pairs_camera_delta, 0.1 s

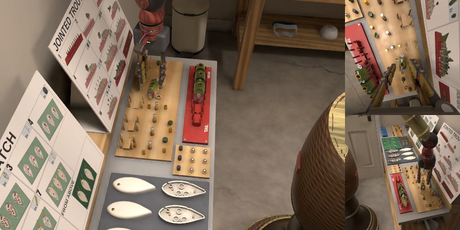R -61 -119 1112, -2 65 76, -95 -25 19, 42. Base. Camera 852, 2 -65 -76

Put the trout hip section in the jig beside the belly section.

position x=+0 y=+4 z=+4 rotation rx=+0.1 ry=-0.4 rz=+0.0 | base forward=+0 left=+0 turn_left=+0.0
